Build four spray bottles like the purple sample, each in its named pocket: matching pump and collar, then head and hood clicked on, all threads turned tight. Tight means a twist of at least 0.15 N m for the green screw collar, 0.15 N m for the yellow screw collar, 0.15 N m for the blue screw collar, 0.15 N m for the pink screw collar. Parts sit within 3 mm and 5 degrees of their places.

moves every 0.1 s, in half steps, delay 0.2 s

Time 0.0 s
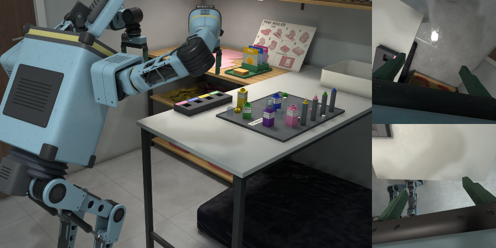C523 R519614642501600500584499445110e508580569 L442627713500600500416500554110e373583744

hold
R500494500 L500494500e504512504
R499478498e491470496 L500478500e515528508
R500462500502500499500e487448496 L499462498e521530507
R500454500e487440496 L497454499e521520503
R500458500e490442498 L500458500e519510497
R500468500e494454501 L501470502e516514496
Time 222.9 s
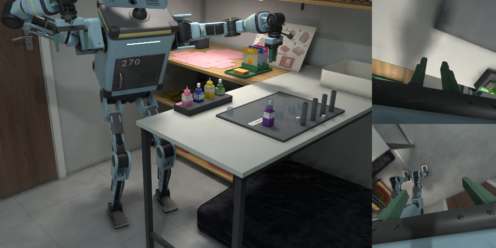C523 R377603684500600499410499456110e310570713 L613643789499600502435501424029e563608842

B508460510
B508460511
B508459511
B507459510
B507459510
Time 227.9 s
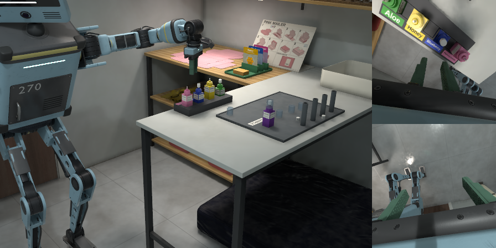C523 R310603570500600499425499434110e237570580 L509643733499600501458501409029e448608771

B547492512
B551492514
B555492515
B558491515
B561490516
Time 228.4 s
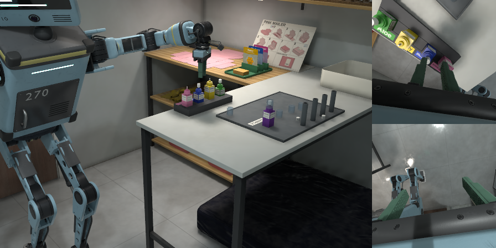C523 R328603549500600499428499430110e255570555 L520643720499600501462501408029e457608756

B564490517
B567489518
B568489518
B570489519
B571489519
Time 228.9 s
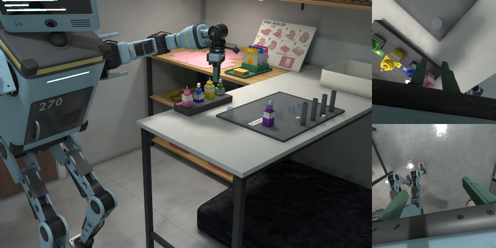C523 R355603520500600499433499426110e282570522 L536643703499600501468501405029e471608735

B571489519
B572489519
B572489519
B572489519
B571489519
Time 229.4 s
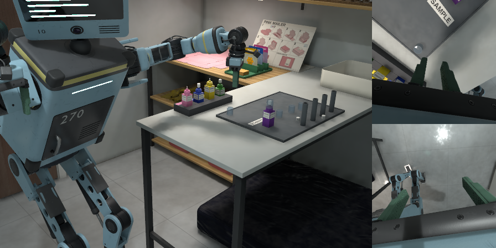C523 R389603489500600499438499421110e316570485 L556643684499600501475501403029e488608711

B570489519
B568489518
B565489517
B563490517
B560491516
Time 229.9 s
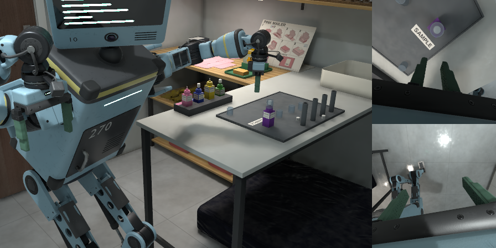C523 R425603460500600499444499417110e352570452 L577643668499600501482501402029e508608690

B557491515
B553491514
B549492513
B545493512
B541493511
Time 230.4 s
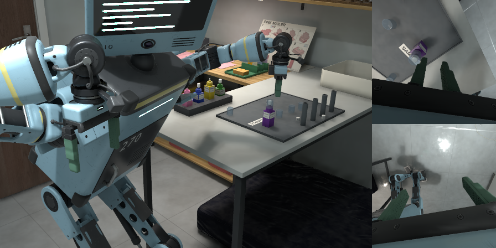C523 R456603439500600499449499414110e384570426 L596643655498600501488501401029e525608673

B536494510
B531495509
B525496507
B520496505
B515497504
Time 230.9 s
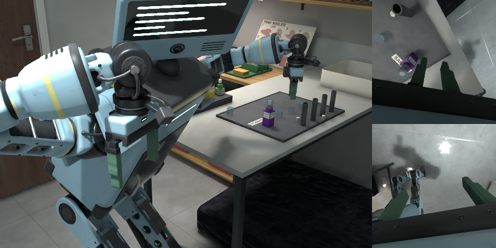C523 R477603426500600499453499412110e406570410 L608643647498600501492501400029e537608662

B509498503
hold
hold
hold
hold
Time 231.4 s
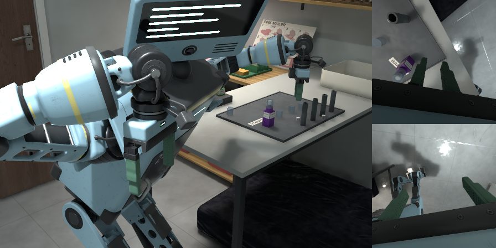C523 R485603421500600499454499411110e413570405 L612643645498600501493501400029e540608659

hold
hold
hold
L506492517500510500500
L515488539500522500500
